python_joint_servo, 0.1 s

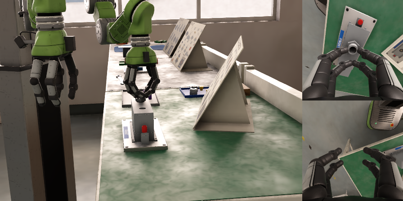R joints 49 -36 95 53 123 145 -23, 316 -471 207, 0 1 -100, -11 99 1, 52, tips 18 -34 147, 18 34 146, -18 34 147, -18 -33 146. L joints -45 -15 53 73 53 -138 -37, 360 -87 127, 3 -4 -100, 70 71 -1, 18, tips 18 17 146, 18 -17 146, -18 -6 142, -18 5 142. Torso joints 791. Base. Camera 844 -1200 412, -37 90 -24, 93 37 -3
right.servo_j([0.860, -0.631, 1.650, 0.917, 2.140, 2.525, -0.405])
right.gripper.move(0.052)
right.move_thumb(0.018, -0.034, 0.147)
right.move_index(0.018, 0.034, 0.146)
right.move_middle(-0.018, 0.034, 0.147)
right.move_ring(-0.018, -0.033, 0.146)
left.servo_j([-0.787, -0.268, 0.921, 1.282, 0.925, -2.405, -0.648])
left.gripper.move(0.018)
left.move_thumb(0.018, 0.017, 0.146)
left.move_index(0.018, -0.017, 0.146)
left.move_middle(-0.018, -0.006, 0.142)
left.move_ring(-0.018, 0.005, 0.142)
torso.move(0.791)
base.move(0.000, 0.000, 0.000)

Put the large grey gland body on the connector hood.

right.servo_j([0.859, -0.630, 1.650, 0.916, 2.140, 2.525, -0.405])
right.move_index(0.018, 0.034, 0.147)
right.move_ring(-0.018, -0.034, 0.146)
left.servo_j([-0.794, -0.239, 0.867, 1.320, 0.984, -2.454, -1.077])
left.gripper.move(0.003)
left.move_thumb(0.018, 0.001, 0.140)
left.move_index(0.019, 0.007, 0.135)
left.move_middle(-0.018, 0.004, 0.137)
left.move_ring(-0.018, -0.005, 0.136)
